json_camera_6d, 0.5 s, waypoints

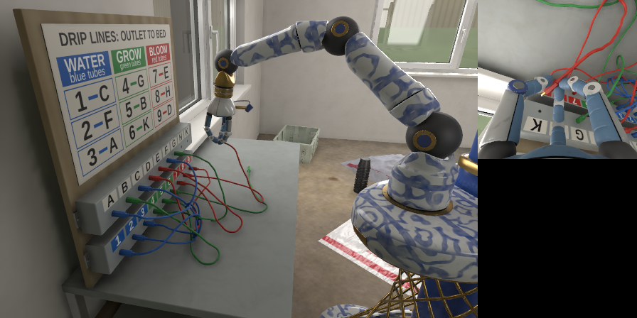R -67 -64 1018, -12 90 42, -30 37 -88, 7, tips 0 -16 146, 7 7 144, -5 6 142. Base. Camera 529, 0 -92 -40
{"arm": {"position": [-0.067, -0.064, 1.018], "rotation": [0.946, 0.233, -0.226, -0.301, 0.368, -0.880], "gripper": 0.007, "thumb": [0.000, -0.016, 0.146], "index": [0.007, 0.007, 0.144], "middle": [-0.005, 0.006, 0.142]}, "base": [0.000, 0.000, 0.000]}

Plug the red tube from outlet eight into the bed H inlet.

{"arm": {"position": [-0.126, -0.050, 0.974], "rotation": [0.988, 0.136, 0.069, 0.004, 0.429, -0.903], "gripper": 0.000, "thumb": [0.000, 0.000, 0.138], "index": [-0.006, -0.004, 0.134], "middle": [0.004, -0.003, 0.135]}, "base": [0.000, 0.001, 0.000]}
